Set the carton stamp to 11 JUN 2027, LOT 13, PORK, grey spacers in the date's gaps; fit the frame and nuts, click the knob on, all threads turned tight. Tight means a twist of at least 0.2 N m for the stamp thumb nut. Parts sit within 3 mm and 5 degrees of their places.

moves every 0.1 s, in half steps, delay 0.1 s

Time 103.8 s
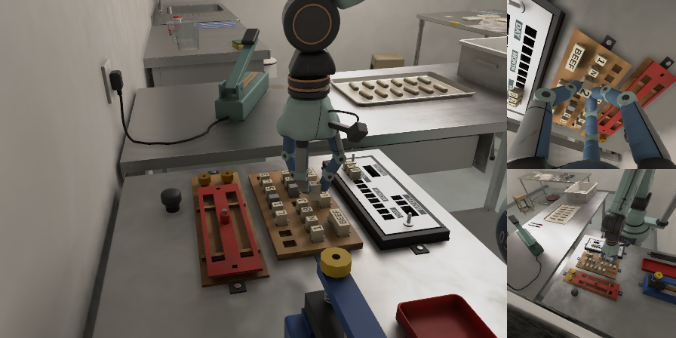C528 R518584398502600500402502482011t500474649i506504644m494504644e581464393

R571500584501500496500
R571500584502500494500
R567502582
R562504576502500497500
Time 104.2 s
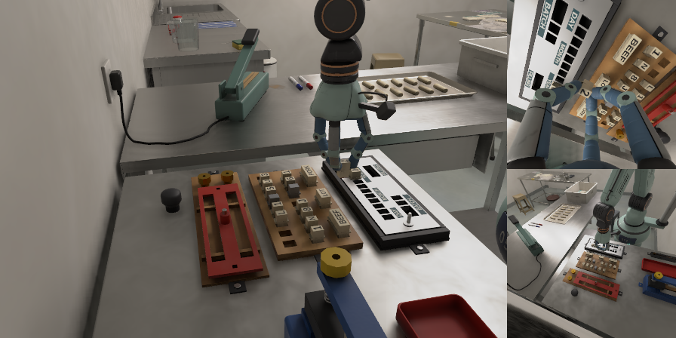C528 R533584417505600501402505482011t500474649i506504644m494504644e589460399

R547512556502500497500
R528520534502500497500
R511520515
R502516504
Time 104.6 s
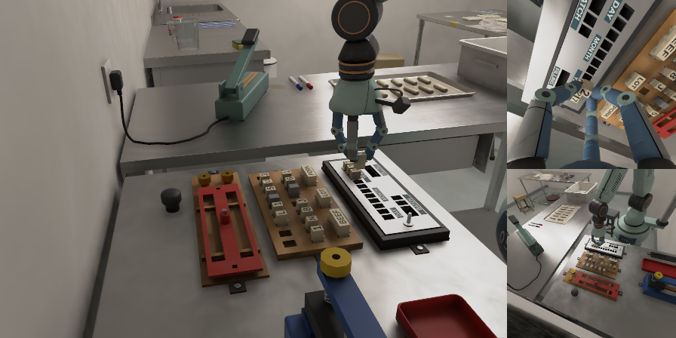C528 R542587427506600501402506482011t500474649i506504644m494504644e592459403

R500512500
R500508500
hold
hold
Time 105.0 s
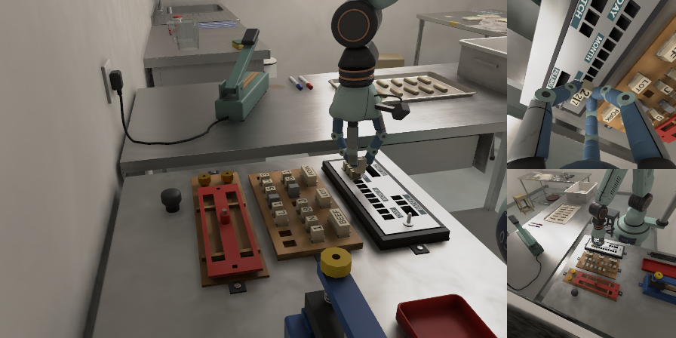C528 R542589427506600502402507482011t500474649i506504644m494504644e590460404

hold
R498508499502504497500
R497516501505508493500
R499520502
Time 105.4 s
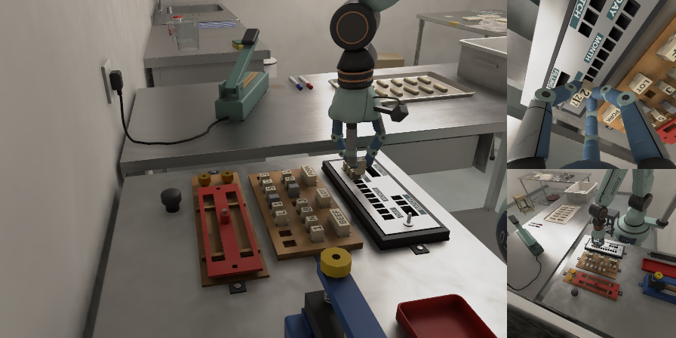C528 R542590427508600503402508484011t500474649i506504644m494504644e589460404

R500520500
R500518500
R500514500
R500512500
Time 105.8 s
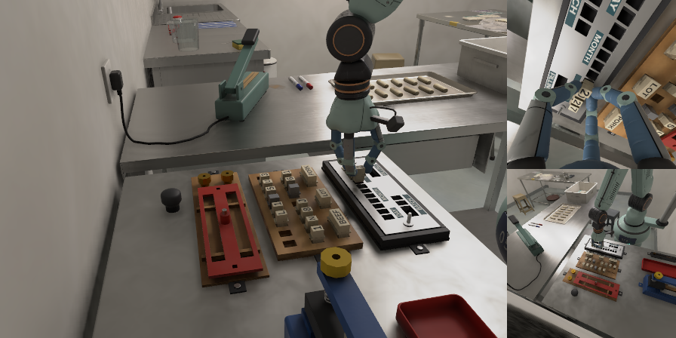C528 R542594428509600503402510486011t500474649i506504644m494504644e585463405

R500514500
R500514500
R500512500
R500508500
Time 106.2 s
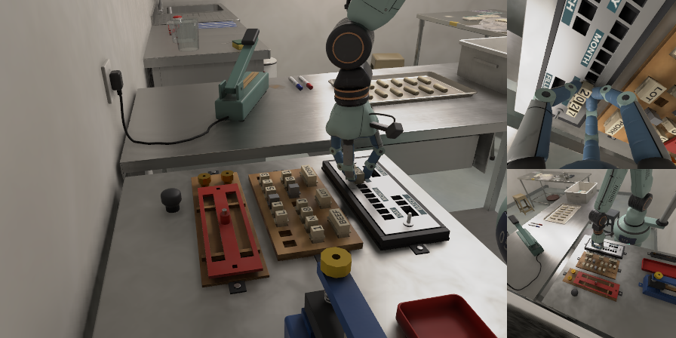C528 R542597428509600503402510486011t500474649i506504644m494504644e583464406

hold
hold
hold
Rt500496499i505503502m497502500
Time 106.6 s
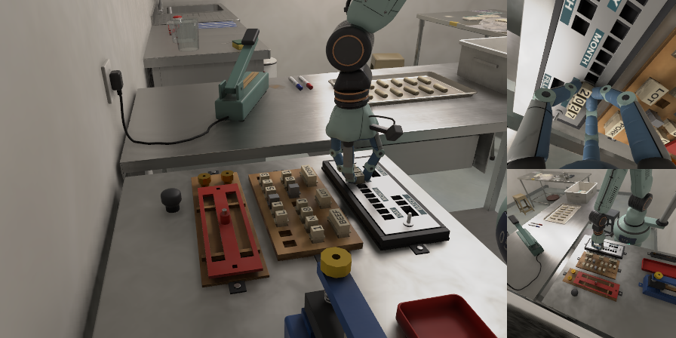C528 R542598428509600503402510486011t500474649i506504644m494504644e582464406

hold
Ri505503502m497502500
Rt500495499i506503502m497502500
Rt500494500i506503502m496502501
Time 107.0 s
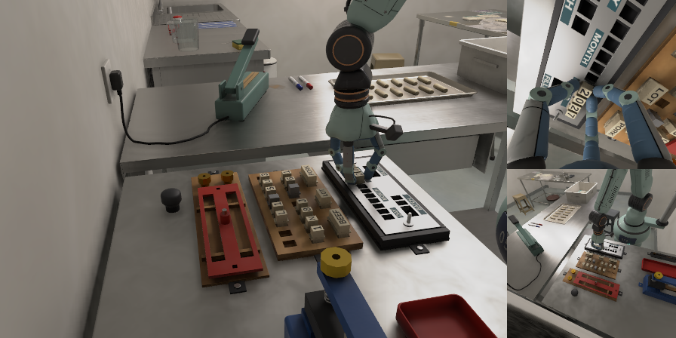C528 R542598428509600503402510486020t500470648i511507646m490506644e582464406

Rt500496499i503501501
Rt500499499m497501501
Rm499500501
hold
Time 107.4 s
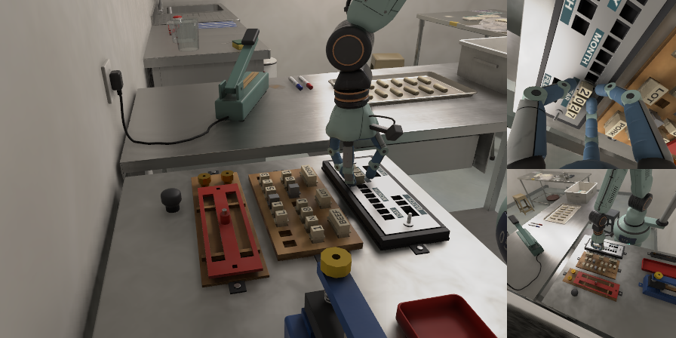C528 R542598428509600503402510486027t500466647i513508647m487508645e582464406

Rm500500501
hold
hold
R500488500i501501501
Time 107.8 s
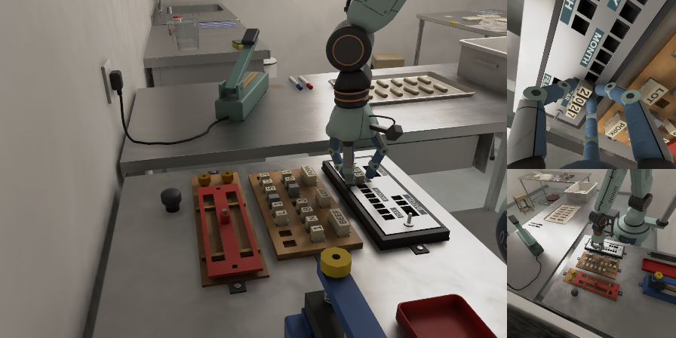C528 R542598428509600503402510486027t500466647i513508647m487508646e582464406

R498474499i500501501
R491470496t500501500
R476474493i499500499
R450482488499498504500
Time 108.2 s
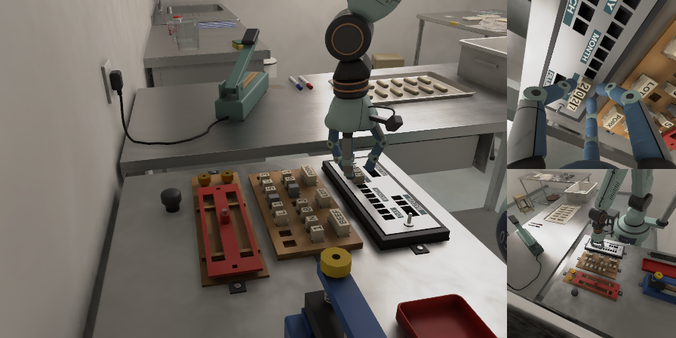C528 R541593427509600503402510486027t500467647i514508648m487508646e585463404

R429492483497498508500i500499499
R413498479497498508500
R408502479497496508500
R413506479496496509500
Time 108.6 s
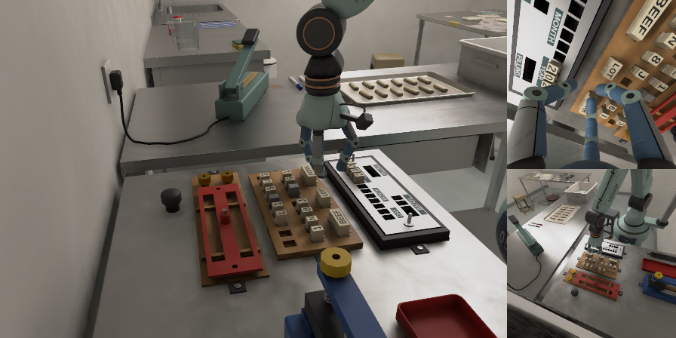C528 R524591423505600502401505484026t500467647i513507646m487508646e581465404

R426512481497498508500
R451520486498498506500
R475526495
R491524499
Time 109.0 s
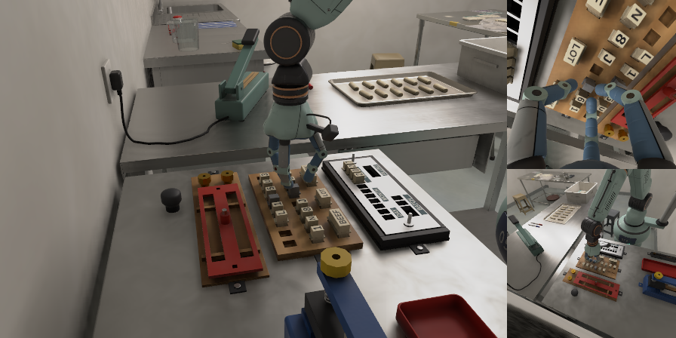C528 R510595420500600500402500482026t500467647i513507646m487508646e571472404

R498520499
R500514500
R500508500
R500504500
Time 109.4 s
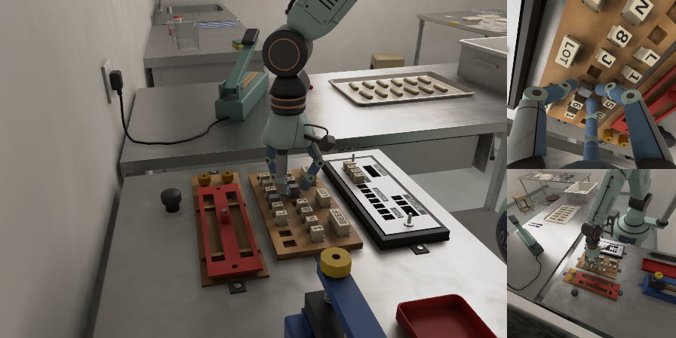C528 R510598420500600500402500482026t500467647i513507646m487508646e569474404

hold
hold
Rt500506500i496498500m503498500
Rt500503502i494497498m505497498
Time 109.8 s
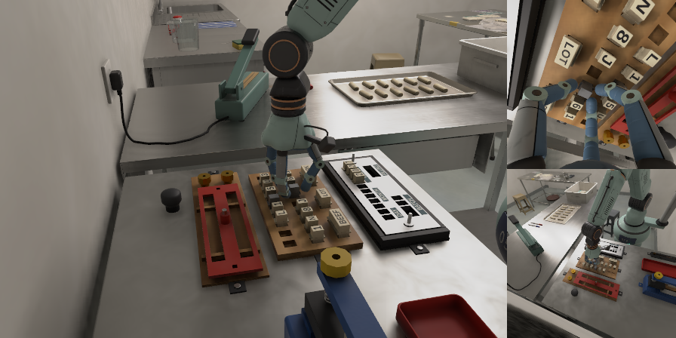C528 R510598420500600500402500482026t500468647i513507646m487508646e569474404

Rt500503502m506497498
Rt500505501i494497497m506497497
Rt500507499i494497497m505497497
Rt500508499m505497498
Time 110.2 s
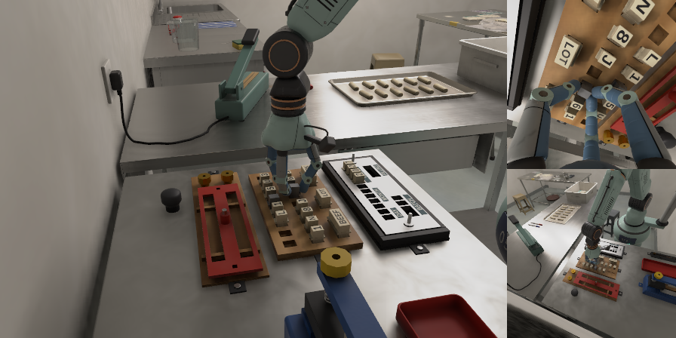C528 R510598420500600500402500482014t500473649i508505645m493505644e569474404

Rt500509498i494496497m505496497
Rt500508498
hold
hold
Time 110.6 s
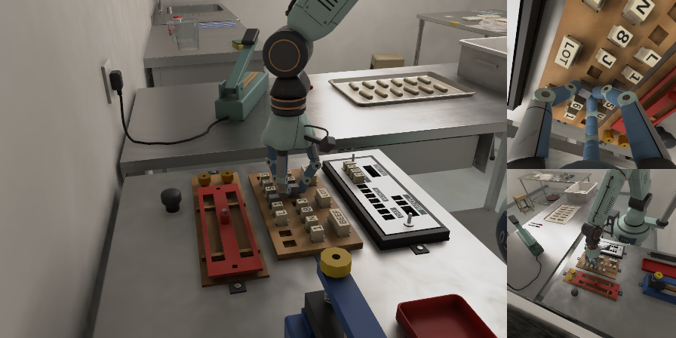C528 R510598420500600500402500482013t500474649i507505645m493505645e569474404

R500486500t500507498m506496497
R500468500
R502450501
R509442501
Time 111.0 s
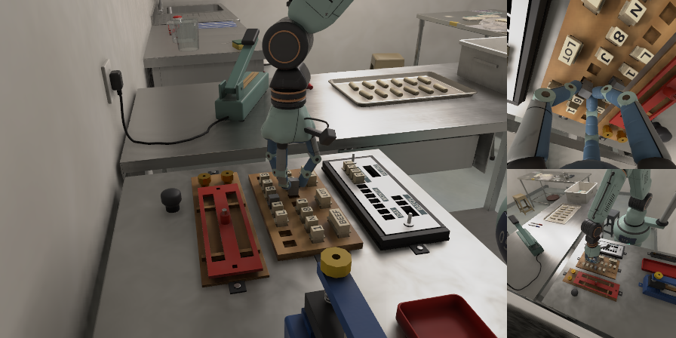C528 R510594420500600500402500482013t500474649i507505645m493505645e571472403

R529450503
R552464506499500497500
R578480507502500494500
R598492509503500492500
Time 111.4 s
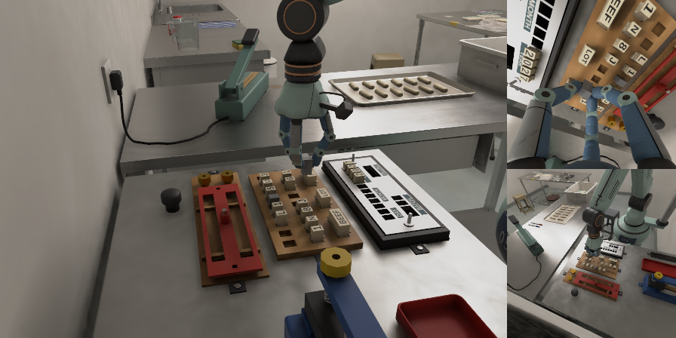C528 R518584421501600500402501482013t500474649i507505645m493505645e580466402

R603500509501500491500
R595504509500500493500
R570512507
R543520505501500496500
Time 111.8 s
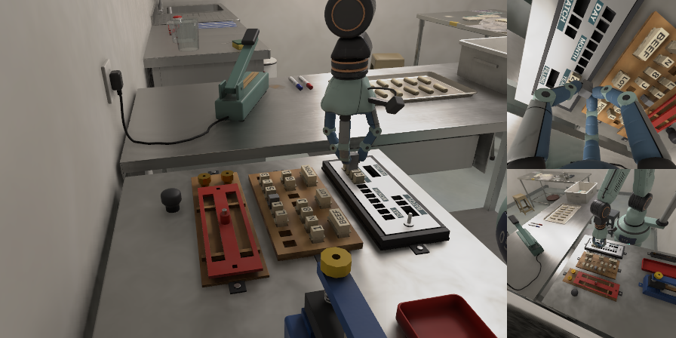C528 R540585423505600501402505482013t500474649i507505645m493505645e593458401

R521520502
R504516501
R500512500
R500508500
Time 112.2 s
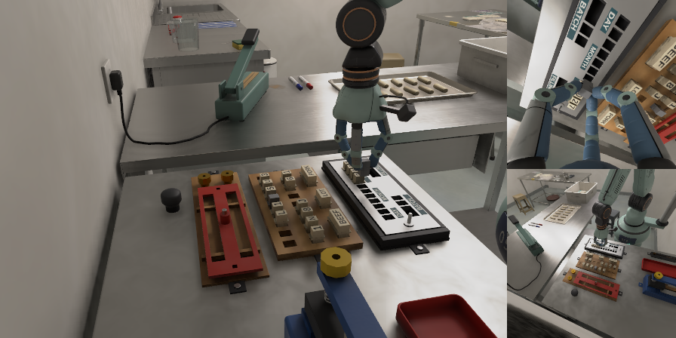C528 R543588423507600502402507482013t500474649i507505645m493505645e592459402

hold
hold
hold
R500508500503500502500
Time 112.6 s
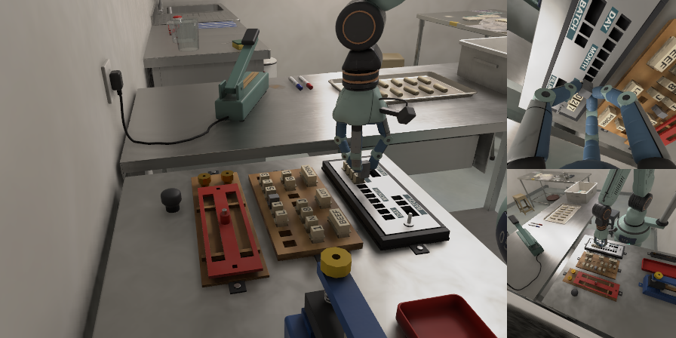C528 R543589423507600502402507482013t500474649i507505645m493505645e591459402

R501516498504500505500
R501520498
R500520500502500501500
R500518500
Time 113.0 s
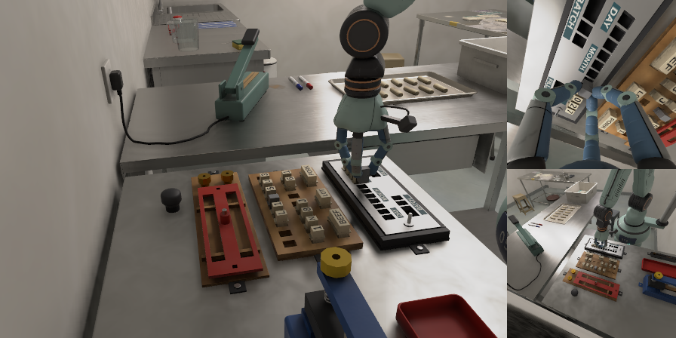C528 R543592423505600503402505482013t500474649i507505645m493505645e590460402

R500514500
R500512500
R500514500
R500514500
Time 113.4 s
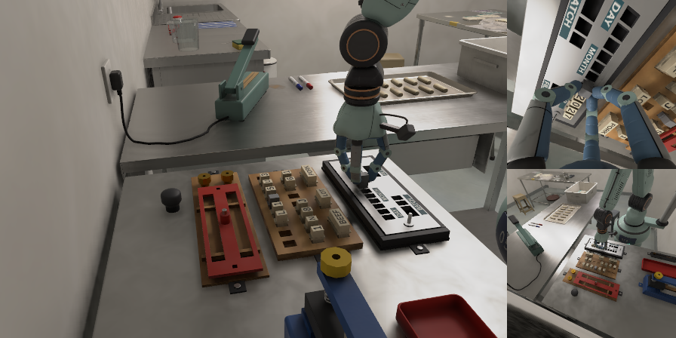C528 R543596423504600504402505482013t500474649i507505645m493505645e587461403

R500512500
R500508500
hold
hold
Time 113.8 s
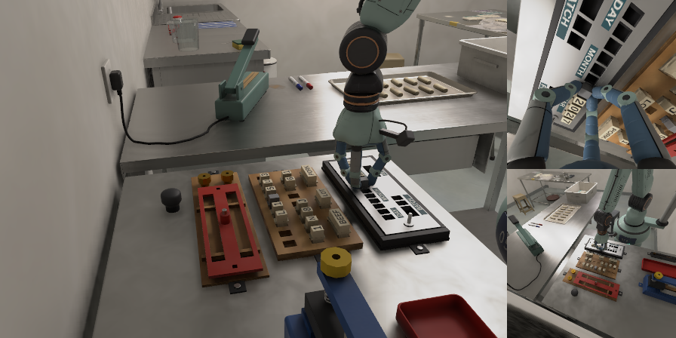C528 R543598423505600504402505482013t500474649i507505645m493505645e585462403

Rt500495499i503502500m497502500
Rt500496499
hold
Rt500496499i503502500m497502500
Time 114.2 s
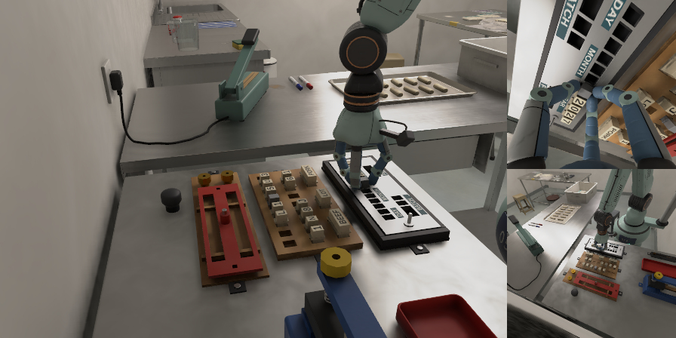C528 R543598423505600504402505482018t500471648i509506645m491506645e585462403

Rt500495499i504502501m496502501
Rt500497499i503501501m497501501
hold
Rt500501499i501500501m499500501
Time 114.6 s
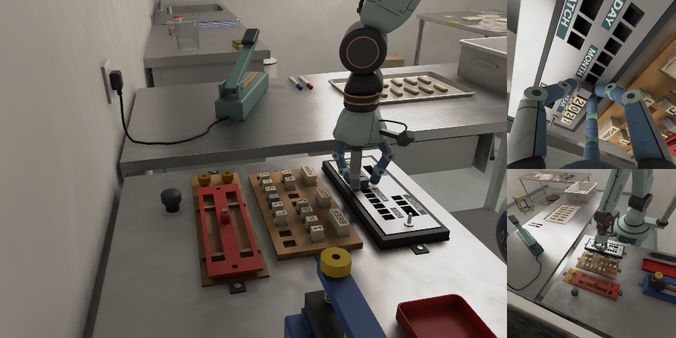C528 R543598423505600504402505482026t500467647i513508646m487508646e585462403

hold
hold
R500486500
R498474499
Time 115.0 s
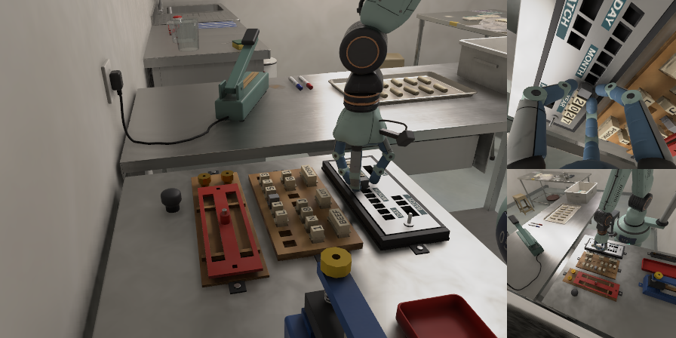C528 R543598423505600504402505482026t500468646i513508646m487508647e585462403

R493472493
R487474484
R469482467499500502500
R454492450498500503500
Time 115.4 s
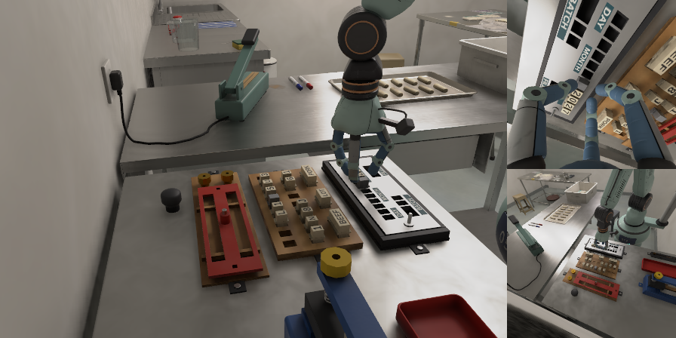C528 R540591419504600504402504482026t500468646i514508647m487508647e589460400

R442498439498500503500
R437500433498500503500
R433500428498500503500
R435500429495500504500
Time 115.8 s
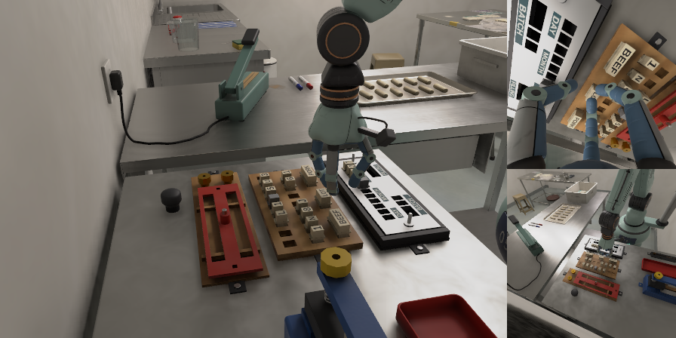C528 R528591406502600503402502482026t500468646i514508647m487508647e584462397

R442506436
R453512448498500503500
R469520467
R484526482
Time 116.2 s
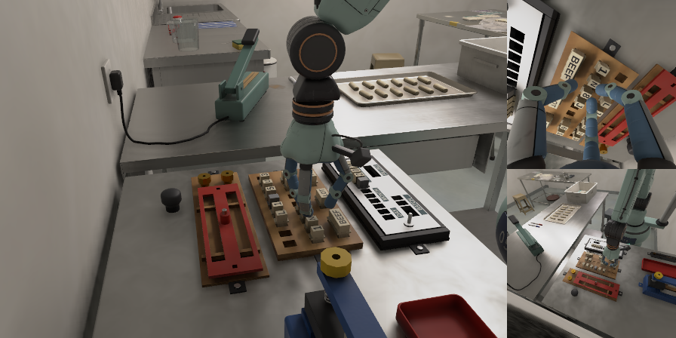C528 R515593393500600501402500482026t500468646i514508647m487508647e576468392

R493524493
R498520499
R500512500
R502508501
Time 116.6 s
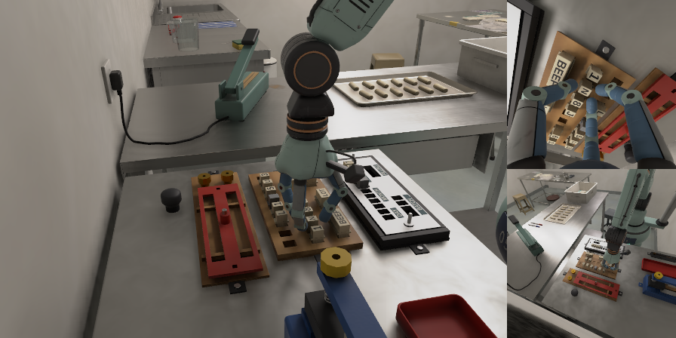C528 R514598392500600501402500482026t500468646i514508647m487508647e573470391

R502506501
hold
R500500500
hold
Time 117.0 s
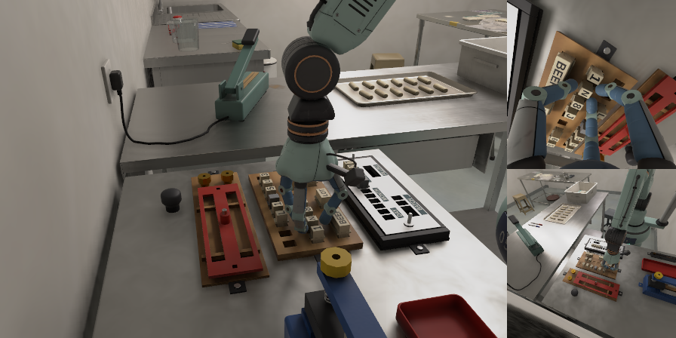C528 R515598392500600501402500482026t500468646i514508647m487508647e572470391

Rt500504501i497498500m503498500
Rt500503502i495497498m505496498
Rt500503502i494496498m506496498
Rt500504501i494496497m506496497
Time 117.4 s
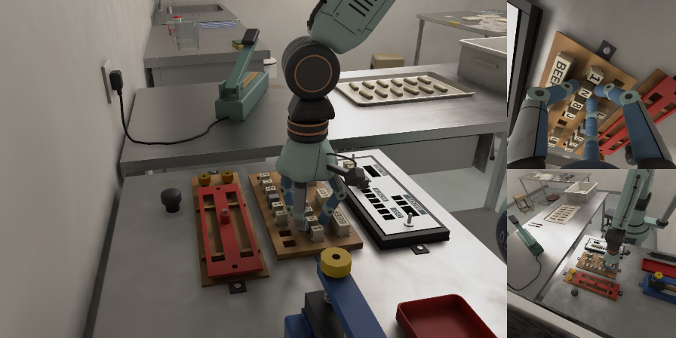C528 R515598392500600501402500482019t500470648i510506646m490506646e572470391

Rt500506500i495497497m506497497
Rt500507499i495497497m506497497
Rt500507499i495497498m506497497
Rt500508499
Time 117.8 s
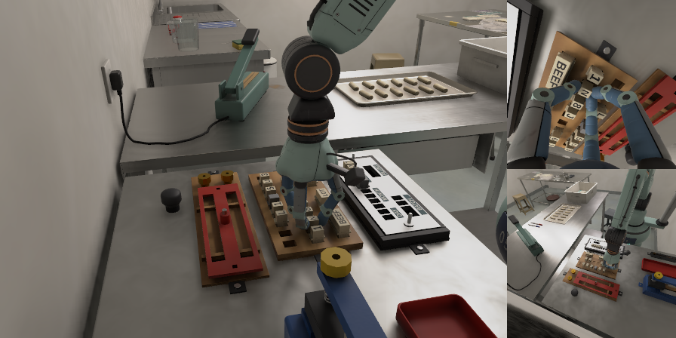C528 R515598392500600501402500482012t500474649i507504644m494504644e572470391

hold
Ri494496497m506496496
Rt500507498i494496496
hold
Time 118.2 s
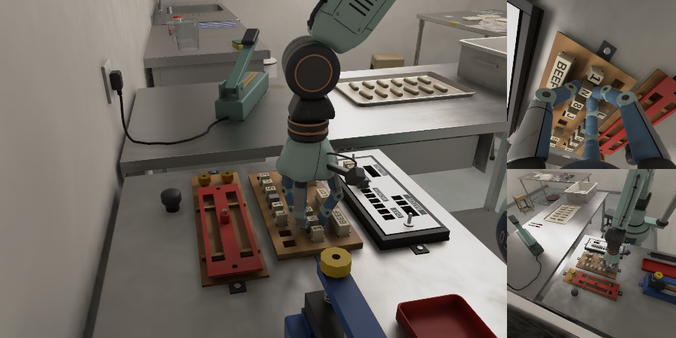C528 R515598392500600501402500482011t500474650i506504645m494504644e573470391

hold
R500488500
R500472500
R500456500
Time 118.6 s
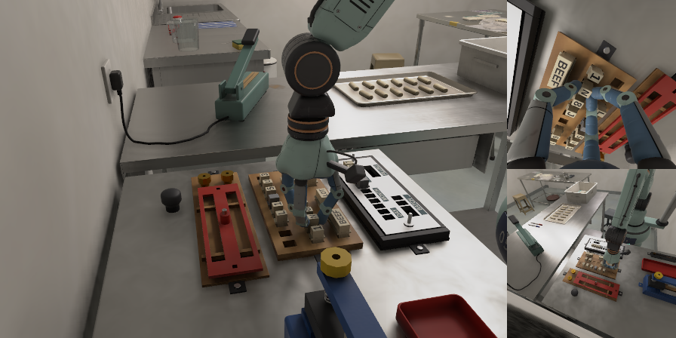C528 R515596392500600501402500482011t500474650i506504644m494504644e573470391

R503446502
R515450513
R528462526499500497500
R546476543
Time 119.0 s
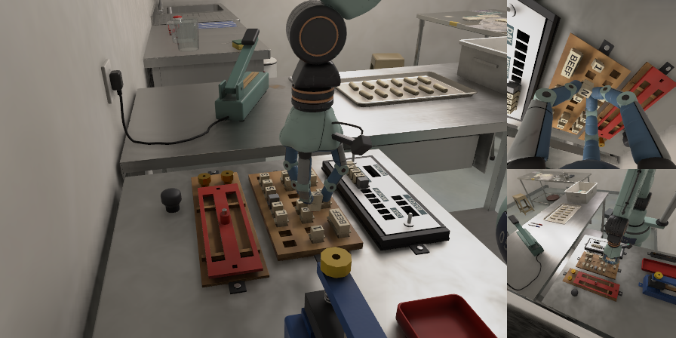C528 R517586394500600501402500482011t500474650i506504644m494504644e580465392

R562488559501500496500
R573496567502500494500
R575500568502500494500
R570502564502500494500
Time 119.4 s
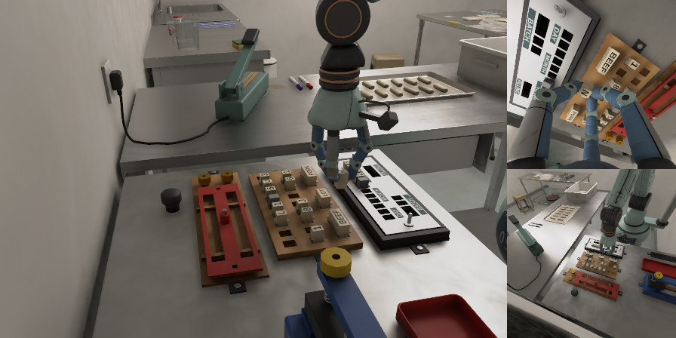C528 R533584409503600501402503482011t500474650i506504644m494504644e591459397

R563506557502500494500
R545512540
R526518525502500497500
R511520512
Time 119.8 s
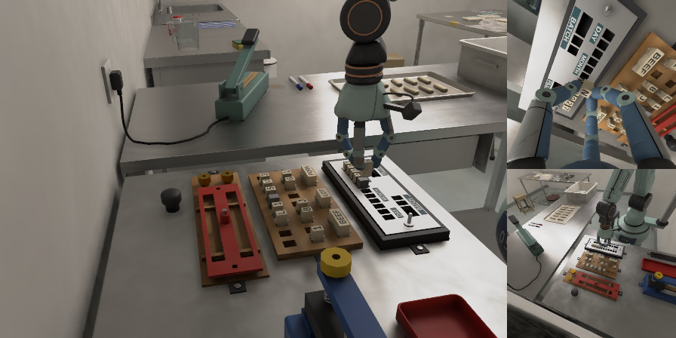C528 R543585417506600501402506482011t500474650i506504644m494504644e594457399

R503516502
R500512500
R500506500
R500504500
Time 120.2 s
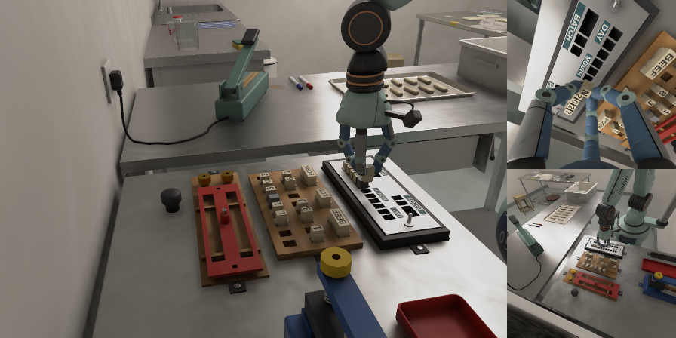C528 R544589418506600502402507482011t500474650i506504644m494504644e592458400

hold
R500500500
hold
R500500500500502500500
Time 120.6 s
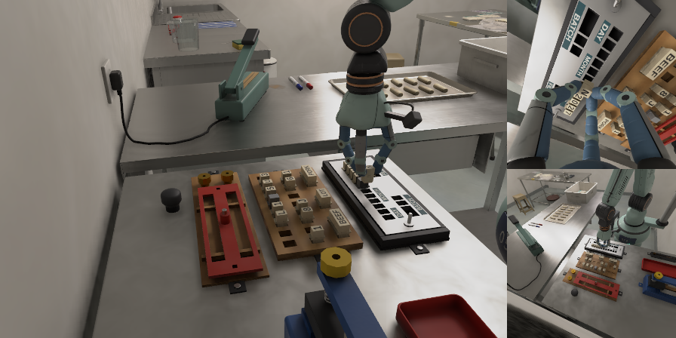C528 R544589418506600502402507482011t500474650i506504644m494504644e592459400

R499508502501504496500
R499518502503506492500
R499522502502506494500
R499520502
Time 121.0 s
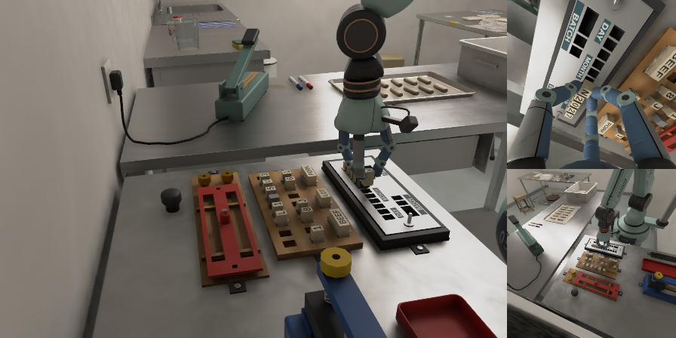C528 R544592419510599503402510485011t500474650i506504644m494504644e589460400

R500516500
R500512500
R500512500
R500514500
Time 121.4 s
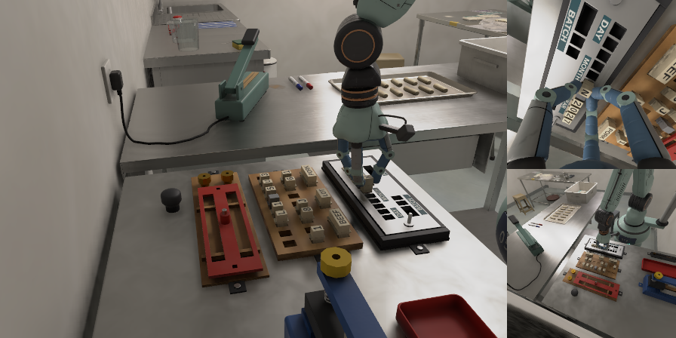C528 R544595419511599503402511486011t500474650i506504644m494504644e586462401

R500514500
R500514500
hold
hold
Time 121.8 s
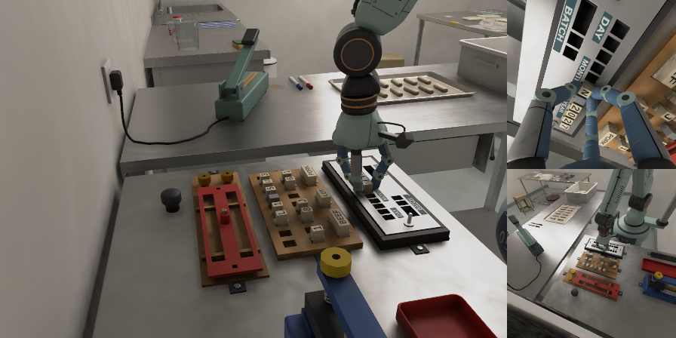C528 R544598419511599503402511486011t500474650i506504644m494504644e584463402

hold
hold
Rt500496499i505503502m497502500
hold
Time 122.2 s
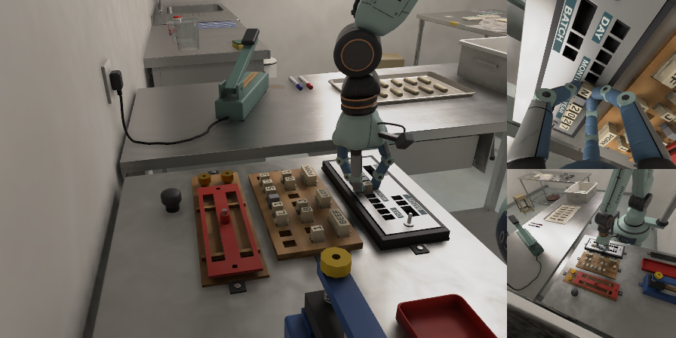C528 R544598419510599503402511486012t500474649i507504644m493504644e583463402

Ri505503502m497502500
Rt500496499i506503502m497502500
Rt500493500i507503503m497502500
Rt500494499m497502501
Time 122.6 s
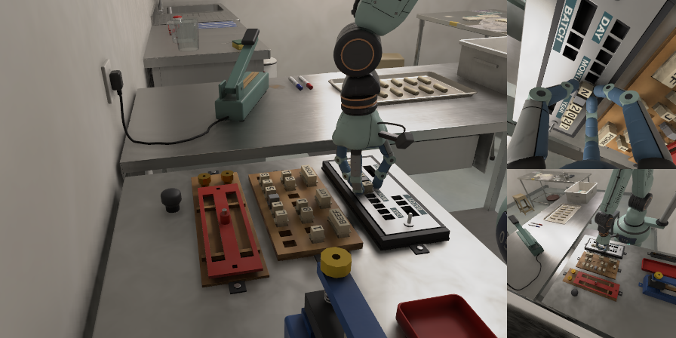C528 R544598419510599503402511486022t500469648i512507646m490506644e583463402

Rt500498499i502501501m497501502
Ri503502500
Ri503502501
hold
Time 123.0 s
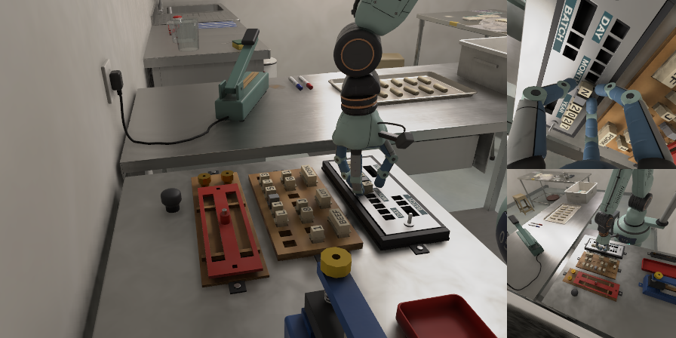C528 R544598419510599503402511486028t500465647i514508646m487508646e583463402

hold
R500488500i501502501
R498474499i500501501
R489470502t500501500i499500500
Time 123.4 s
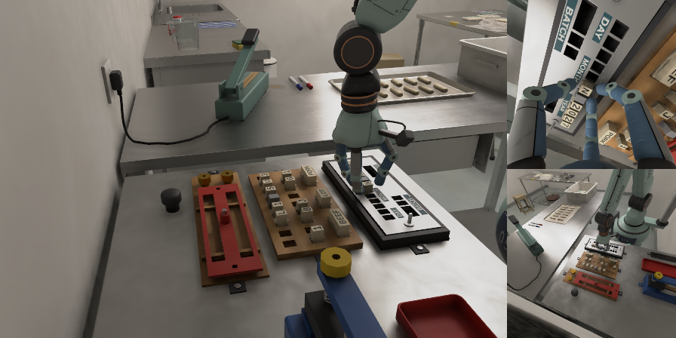C528 R544596419510599503402511486029t500466647i515509647m486508646e584463402

R473472504499498502500i498499499
R448482506499498502500t500502499i499499499
R423492510499498504500
R407500512500498507500m500500501
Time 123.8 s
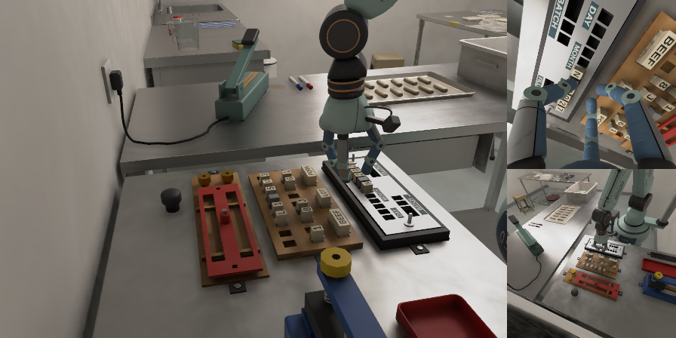C528 R533591420509600502402509485027t500467647i514508647m487508646e583463402

R397500512499498509500
R396500511497498508500
R399502513497498508500
R407506512499498509500
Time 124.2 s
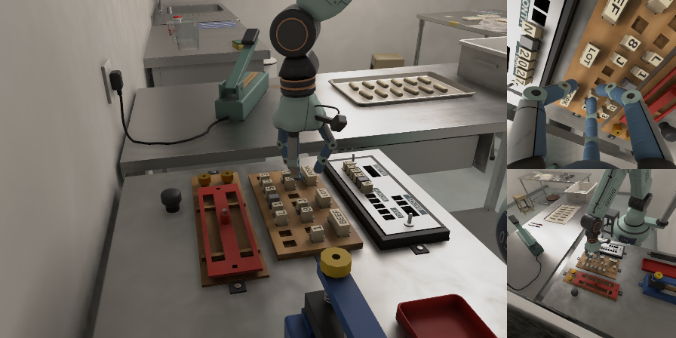C528 R513591423504600501402504483026t500468646i513508647m486508647e575469404

R420512511499498509500
R445520506
R472526505
R489524502501500503500
